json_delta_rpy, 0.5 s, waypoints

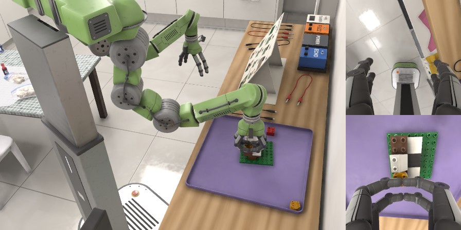R 346 -481 70, -1 -3 -100, 59 -81 2, 0, tips 18 -9 123, 18 6 124, -18 7 128, -18 -7 128. L 579 53 108, 0 0 -100, 0 -100 0, 126, tips 18 74 147, 18 -74 147, -18 -74 147, -18 74 147. Base. Camera -465 -1054 1068, 48 60 -64, 73 -67 -9

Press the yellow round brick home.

{"right": {"position": {"x": -8.1, "y": -36.4, "z": 22.4}, "rotation": {"roll": 0.3, "pitch": 1.3, "yaw": 12.3}, "grip": 0.23, "thumb": {"thumb_x": 0.0, "thumb_y": -16.9, "thumb_z": 8.2}, "index": {"index_x": 0.0, "index_y": 19.1, "index_z": 7.3}, "middle": {"middle_x": 0.0, "middle_y": 18.4, "middle_z": 3.3}, "ring": {"ring_x": 0.0, "ring_y": -18.4, "ring_z": 3.1}}, "left": {"position": {"x": 1.9, "y": -2.5, "z": -0.9}, "rotation": {"roll": 0.1, "pitch": 0.1, "yaw": 0.0}}, "base": {"forward": -0.2, "left": -0.1, "turn_left": 0.0}}
